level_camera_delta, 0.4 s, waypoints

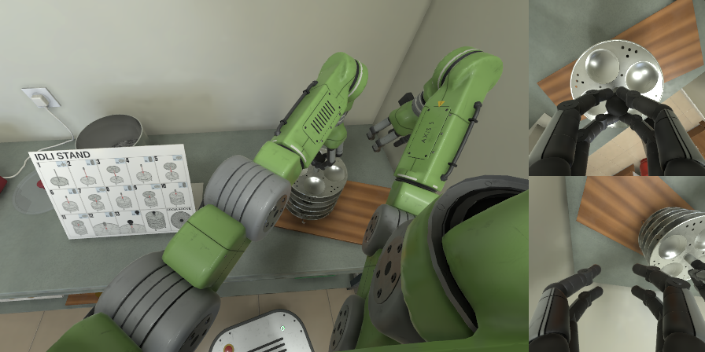R 327 494 462, -9 95 29, -95 0 -30, 44, tips 18 -30 147, 18 30 146, -18 30 146, -18 -30 146. L 150 539 431, 0 100 0, 75 0 -66, 3, tips 22 6 143, 18 -13 145, -18 -3 143, -18 10 145. Base. Camera 784, 0 82 57, 100 0 0

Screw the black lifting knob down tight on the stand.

R501501501500500500499t500501500i500499500m500500500r500500500 L501497500500495500554t497531503i500475501m500464503r500528502 B500500500
